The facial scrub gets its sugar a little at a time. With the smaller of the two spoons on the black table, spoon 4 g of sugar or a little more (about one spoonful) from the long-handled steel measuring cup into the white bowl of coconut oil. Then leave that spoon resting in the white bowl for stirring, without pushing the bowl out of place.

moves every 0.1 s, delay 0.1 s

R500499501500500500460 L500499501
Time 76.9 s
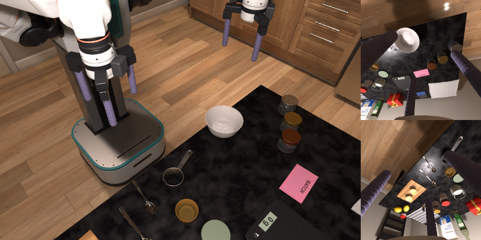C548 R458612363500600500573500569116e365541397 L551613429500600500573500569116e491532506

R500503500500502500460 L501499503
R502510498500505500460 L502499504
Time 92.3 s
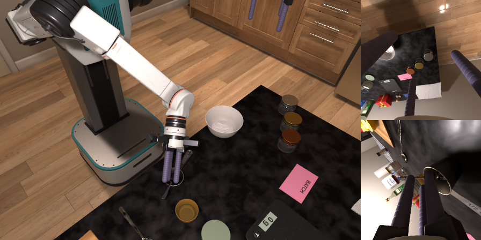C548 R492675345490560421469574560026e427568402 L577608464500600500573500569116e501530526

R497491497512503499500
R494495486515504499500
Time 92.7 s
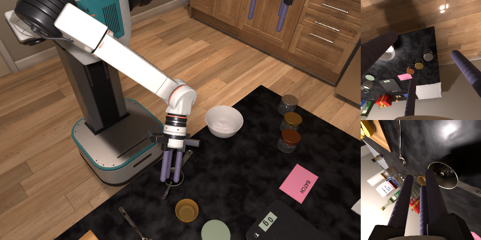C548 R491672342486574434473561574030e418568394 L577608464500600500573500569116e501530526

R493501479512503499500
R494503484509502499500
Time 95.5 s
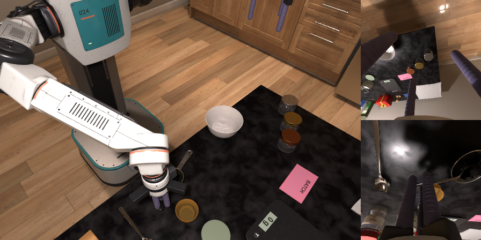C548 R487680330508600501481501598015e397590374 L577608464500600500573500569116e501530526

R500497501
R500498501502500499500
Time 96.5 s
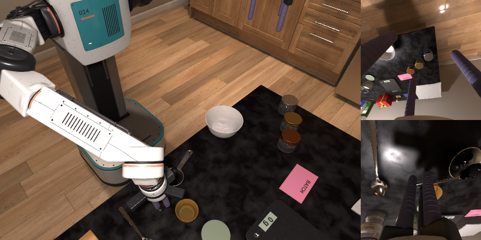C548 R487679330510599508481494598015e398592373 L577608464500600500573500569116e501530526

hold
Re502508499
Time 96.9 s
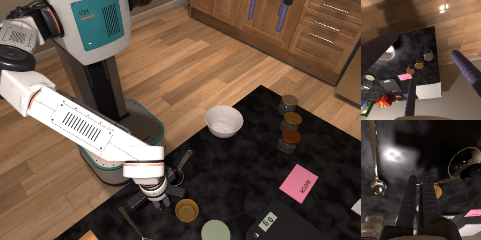C548 R488679331510599508481494598015e397594373 L577608464500600500573500569116e501530526

Re499514498
Re501515498
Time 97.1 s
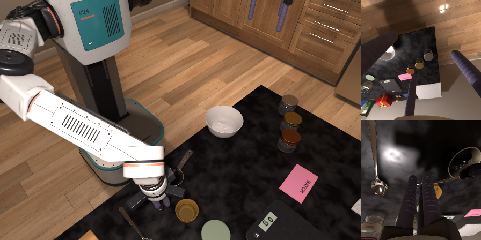C548 R487679330510599508481494598015e396597372 L577608464500600500573500569116e501530526

Re501516498
Re500514499
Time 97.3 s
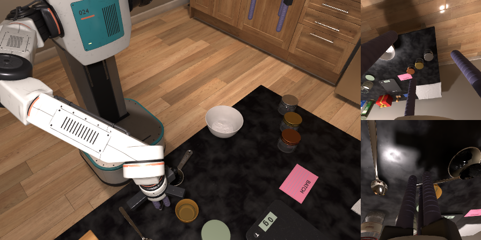C548 R487679331510599508481494598015e395600371 L577608464500600500573500569116e501530526

Re502514499
Re503515499
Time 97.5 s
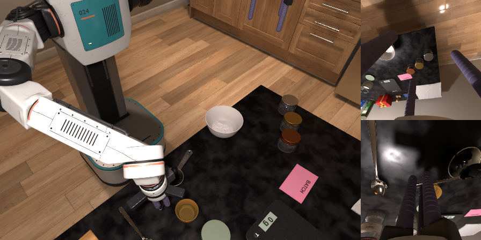C548 R487679331510599508481494598015e394602371 L577608464500600500573500569116e501531526

Re501514500
R499499501499500500500e503515499
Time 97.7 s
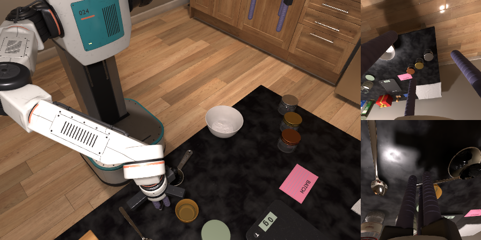C548 R487679330510599508481494598015e393605370 L577608464500600500573500569116e501530526

Re502515500
R502498504
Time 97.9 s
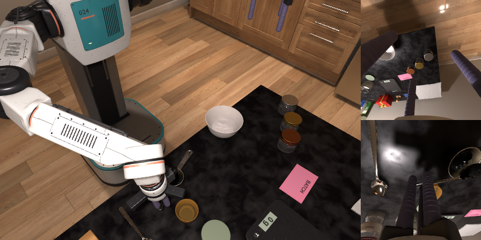C548 R487679331510599508481494598015e393608370 L577608464500600500573500569116e501530526

R506495510
R512489518e508498503
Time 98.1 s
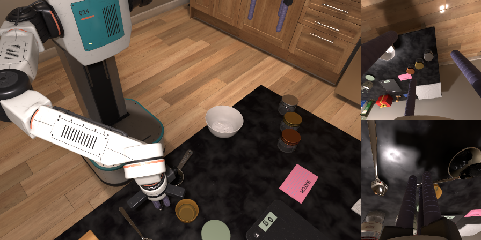C548 R488679331510599508481494598015e393607370 L577608464500600500573500569116e501531526

R516485526e511497503
R519484530500500501500e514495505
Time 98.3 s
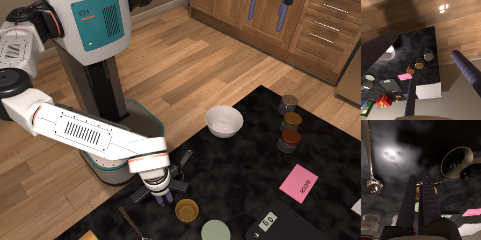C548 R491676336510599507481495598015e395607371 L577608464500600500573500568116e501531526

R521485532
R522490534
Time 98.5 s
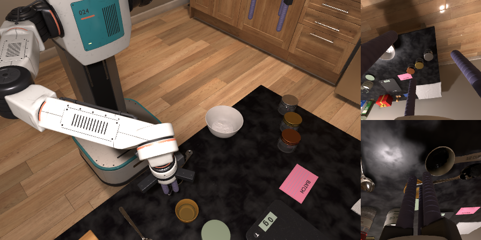C548 R496673343509599507481495598015e398605372 L577608464500600500573500569116e501530526

R522493534
R522496534e520500507
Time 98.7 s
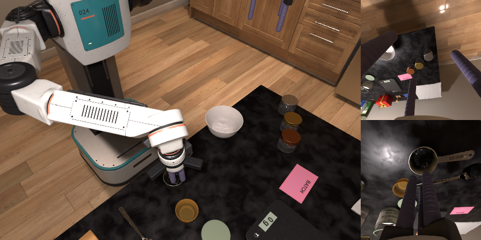C548 R501671351509599507481495598015e401603373 L577608464500600500573500569116e501530526

R522497533e520503508
R522499534499500500500e521499510
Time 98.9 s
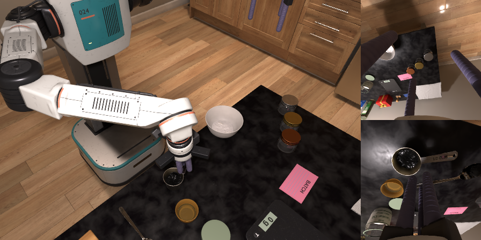C548 R506670358509599507481494598015e405603375 L577608464500600500573500569116e501530526

R523499534e523499511
R522500533e522501511
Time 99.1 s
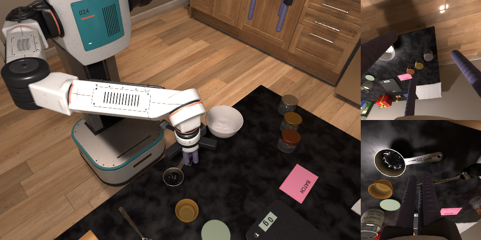C548 R511671366509599506481495598015e409602377 L577608464500600500573500568116e501531526

R519502530e519503510
R518505528499500499500
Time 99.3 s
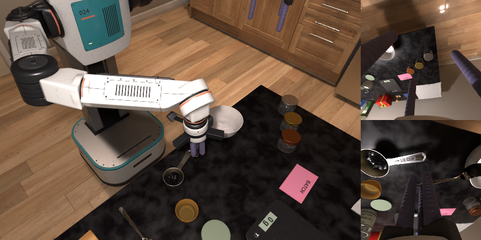C548 R516671373508599506481496598015e413602379 L577608464500600500573500569116e501530526

R518504527498500500500
R516501522494500501500
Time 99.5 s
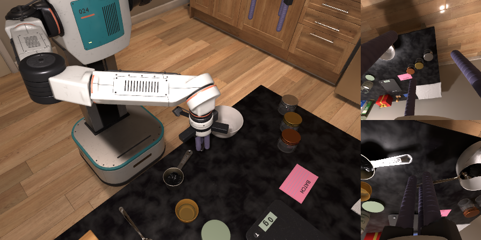C548 R520672379509599505481496598015e418602382 L577608464500600500573500569116e501530526

R513496514488499503500
R508493508485499505500e523491519
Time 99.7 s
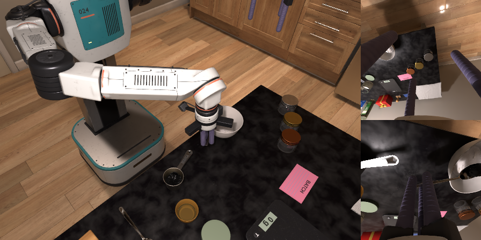C548 R524672383507600499481502598015e422599385 L577608464500600500573500569116e501530526

R505491503483500505500
R504491502482500505500
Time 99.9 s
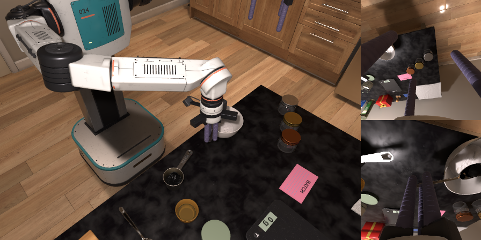C548 R526671385503599487480513597015e427596389 L577608464500600500573500569116e501530526

R504490502482500505500
R504490503483500505500
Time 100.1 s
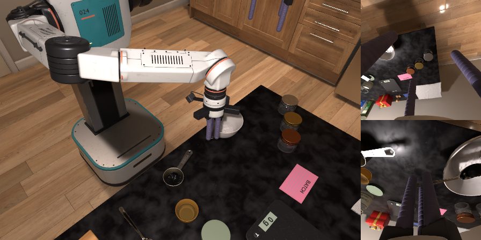C548 R527669385499596473479526594015e431593394 L577608464500600500573500569116e501530526

R505490504483500505500e524495526
R504490504482500506500e524498528
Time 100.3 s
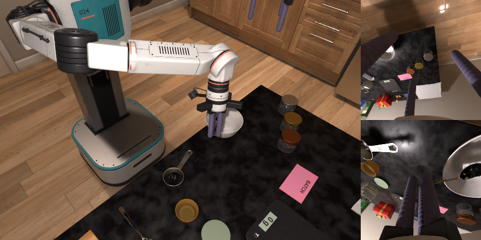C548 R528667386496592461478537590015e436591400 L577608464500600500573500569116e501530526

R503490505482500506500e523499529
R503489506482500505500e521504527
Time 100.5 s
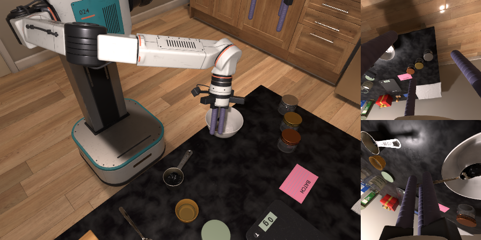C548 R530665386492585449476548584015e440590406 L577608464500600500573500569116e501530526

R502490507483500505500e521507527
R502491507483500505500e520506529
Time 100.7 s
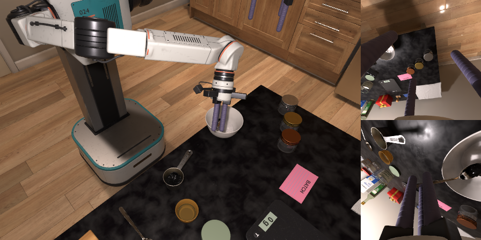C548 R530663388489577438474558577015e444591411 L577608464500600500573500569116e501530526

R503490508482500505500e520509531
R503490509482500505500
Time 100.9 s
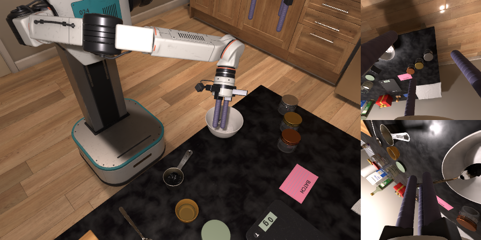C548 R531661389486568428471567569015e448592418 L577608464500600500573500569116e501530526

R503492510482500506500
R502487508485500505500
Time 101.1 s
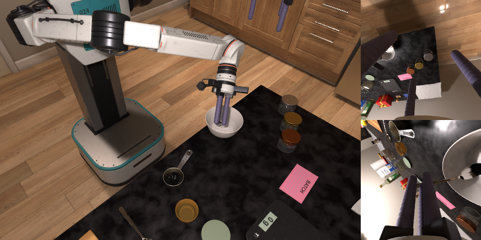C548 R532659391483557419469574559015e452594425 L577608464500600500573500569116e501530526

R500478504490500503500
R494470494494500501500e499490501
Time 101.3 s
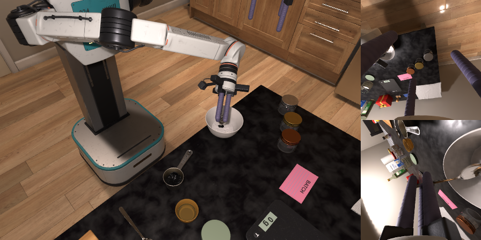C548 R533656393481547414466579551015e453593429 L577608464500600500573500569116e501530526

R486466485496500501500e491482487
R478473474e485478477
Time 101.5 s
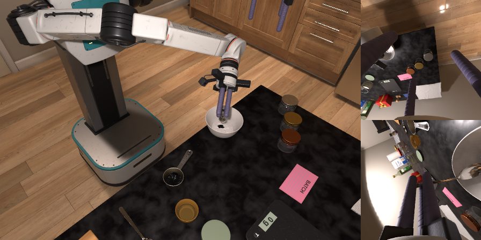C548 R531647390481543412465581547015e451588426 L577608464500600500573500569116e501530526

R472487466499501501500e482484471
R468496462498501501500e480488469
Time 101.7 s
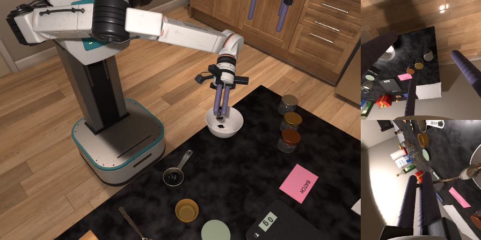C548 R527644384481542411465581546015e446583419 L577608464500600500573500568116e501530526

R467499462e479490469
R467499463499500500500e478488473
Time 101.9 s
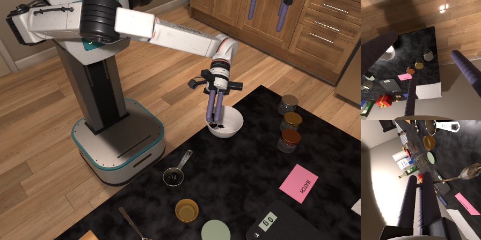C548 R520644376481541411464582545015e441579412 L577608464500600500573500569116e501530526

R467499463499501500500e478489476
R467498463499501500500e477493475
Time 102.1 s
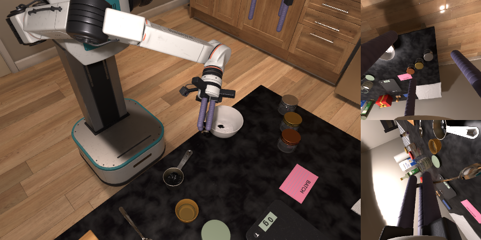C548 R511644365481540410464582544015e436576406 L577608464500600500573500569116e501530526

R467499462498500501500e475497474
R468500462e475499475
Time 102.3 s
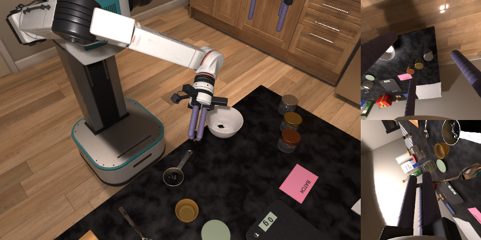C548 R506644359480539410464583544015e430574400 L577608464500600500573500569116e501531526

R469500463499500500500e475500476
R472503467498501500500e479503480
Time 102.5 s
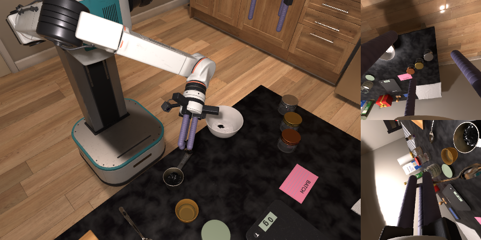C548 R497644348480538409464583542015e423574395 L577608464500600500573500569116e501530526

R476508471e484508483
R482509477499500501500e489509487
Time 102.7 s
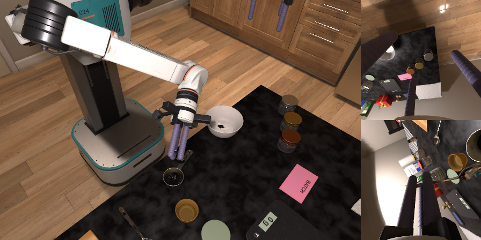C548 R493646343480537409464583542015e420575391 L577608464500600500573500569116e501530526

R487508484e492507491
R492505491499500500500e497508494
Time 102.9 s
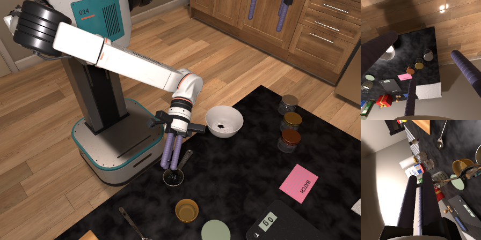C548 R490648338480536409463583541015e417576389 L577608464500600500573500569116e501530526

Re500505498
hold
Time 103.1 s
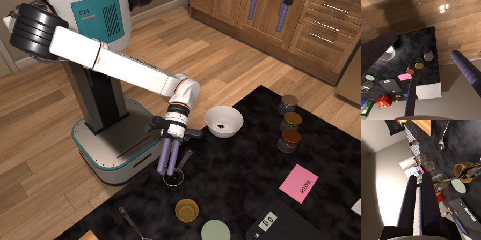C548 R489649336480535409463584541015e417576388 L577608464500600500573500569116e501530526

hold
R499500501
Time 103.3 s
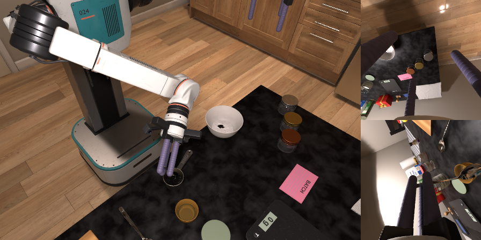C548 R489649336480535409463584540015e417576389 L577608464500600500573500569116e501530526

R499507501499500500500
R499515502498500500500
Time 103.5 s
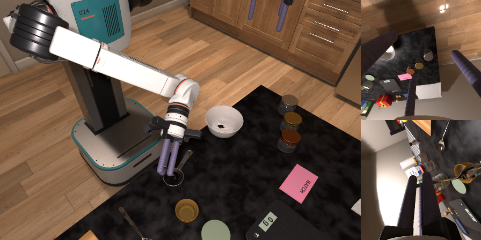C548 R489649336480535409463584540015e418577389 L577608464500600500573500569116e501530526

R500519503497500501500
R500519503497500501500e511517501
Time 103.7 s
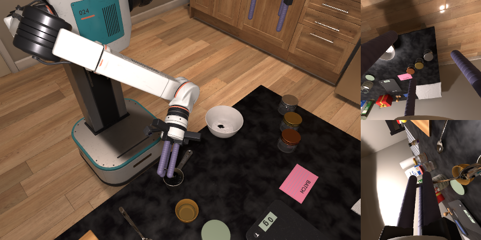C548 R489655337479532408462584538015e421579390 L577608464500600500573500569116e501530526

R499515502
R498511501
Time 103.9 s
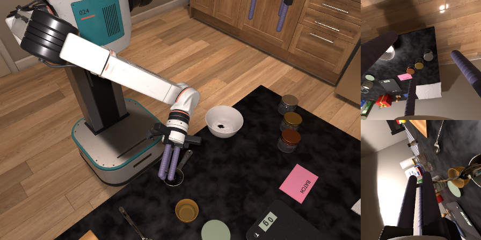C548 R489658337479531407462585537015e422582390 L577608464500600500573500569116e501530526

R499510501
R499510500
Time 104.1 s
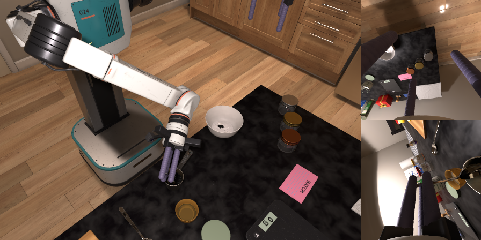C548 R489661337479531407462585537015e423583390 L577608464500600500573500569116e501530526

R498509498504500498500
R497508496509499497500
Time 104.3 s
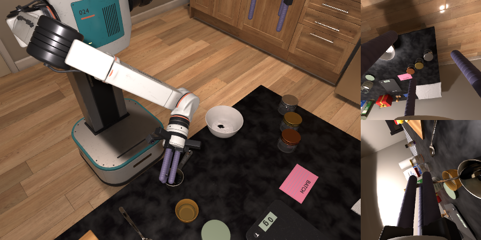C548 R489663337479532408462585538015e423584389 L577608464500600500573500569116e501530526

R496507494513499496500e482504485
R496509494515500495500e478507483
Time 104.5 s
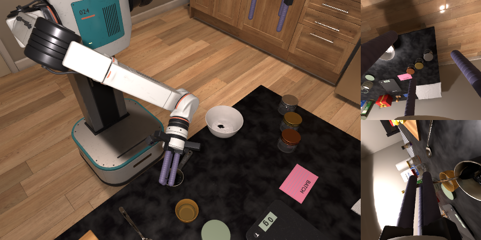C548 R489665336481540410464582544015e418584386 L577608464500600500573500569116e501530526

R497510494515500495500
R498510496515499495500
